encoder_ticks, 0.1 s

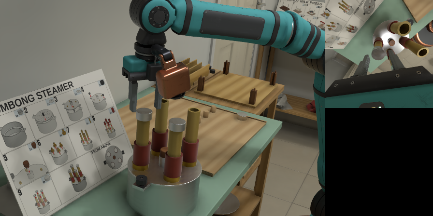R joints -53 14 68 0 97 -94, 499 584 1096, 0 0 -100, -55 -84 0, 54. Camera -23 1442 1514, 45 -81 -39, -86 -51 7
1443,2207,2827,2047,3154,982,54

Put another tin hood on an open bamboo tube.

1466,2172,2850,2047,3167,983,54
